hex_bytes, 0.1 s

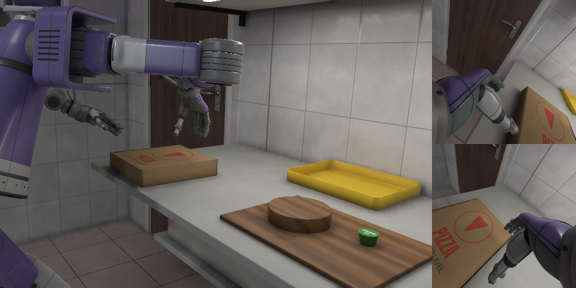R -82 225 1226, -19 98 -3, 53 13 84, 96, tips 15 -12 123, 21 106 124, 4 106 125, -13 106 122. L -378 258 1454, 79 49 -36, -31 -19 -93, 90, tips 15 6 125, 21 -99 126, 4 -99 125, -12 -100 122. Base. Camera 381, 1 21 98, 100 -3 0

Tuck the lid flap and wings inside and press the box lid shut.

done
